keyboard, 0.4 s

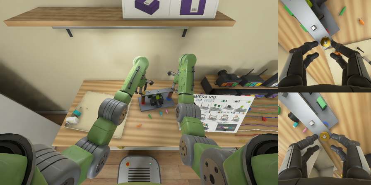R 284 592 498, 1 100 0, 47 -1 88, 34, tips 18 -25 146, 18 25 147, -18 24 146, -18 -25 146. L 14 592 473, 2 100 0, -47 1 -89, 33, tips 18 25 147, 18 -25 147, -18 -25 146, -18 25 147. Base. Head 0 52. Camera 1610, 0 79 61, 100 0 0

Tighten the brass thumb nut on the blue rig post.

R> f1 x6 thumb 0 6 0 index 0 -6 0 middle 0 -5 0 ring 0 4 0 L> d2 f1 s1 x7 thumb 0 -6 0 index 0 6 0 middle 0 5 0 ring 0 -6 0
